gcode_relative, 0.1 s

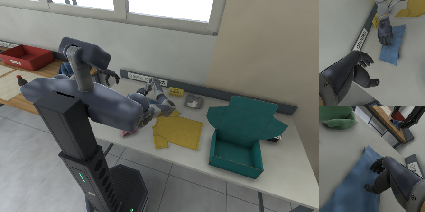R 566 5 24, 0 2 -100, 0 100 2, 49, tips 15 15 124, 21 79 125, 4 79 125, -12 80 121, -28 82 109. L 533 235 161, -1 -1 -100, -70 71 0, 55, tips 15 -12 125, 21 -82 126, 4 -82 126, -13 -83 121, -27 -84 109. Base. Camera -417 -473 923, 72 22 -66, 33 -94 4

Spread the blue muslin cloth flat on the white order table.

T1 G91 G1 X0.5 Y-0.2 Z-3.3 A0.0 B0.0 C0.0 S49.5
T2 G91 G1 X0.0 Y0.0 Z0.0 A0.0 B0.0 C0.0 S54.4
